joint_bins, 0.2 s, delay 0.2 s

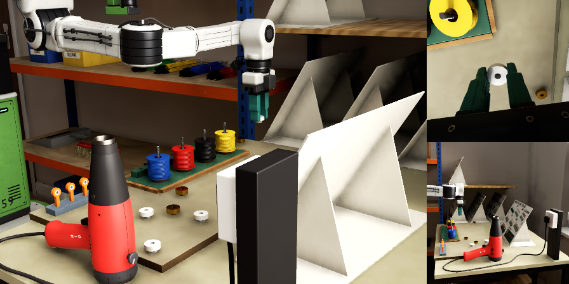R joints 9 86 -90 98 86 -90 90, 806 311 135, 0 1 -100, 1 100 1, 27. Torso joints 364. Base. Camera 1597 -908 484, -59 76 -28, 79 61 -3

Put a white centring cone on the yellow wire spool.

140 126 127 155 126 126 144 3 128 128 128 128
